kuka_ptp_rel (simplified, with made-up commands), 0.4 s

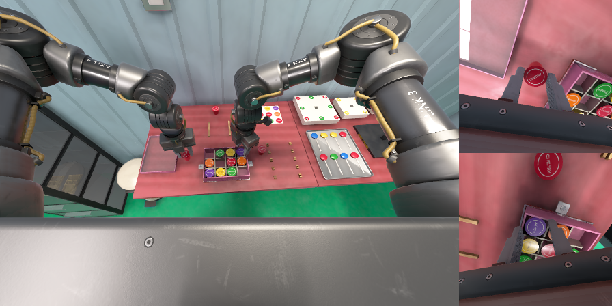R joints 96 6 -112 104 -68 1 65, 455 -53 61, 0 -1 -100, -84 -54 0, 41. L joints 99 24 -118 120 -65 -4 16, 429 178 62, 0 0 -100, 22 -98 0, 36. Torso joints 719. Base. Head 0 60. Camera 118 1 598, 50 0 -86, 0 -100 0

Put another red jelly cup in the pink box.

R: PTP_REL {A1 0.42, A2 9.13, A3 -0.11, A4 4.04, A5 -0.72, A6 -1.00, A7 7.34}
R: GRIP(45.4)
L: PTP_REL {A1 3.14, A2 -10.36, A3 3.02, A4 -0.47, A5 0.17, A6 4.28, A7 -16.35}
L: GRIP(35.0)
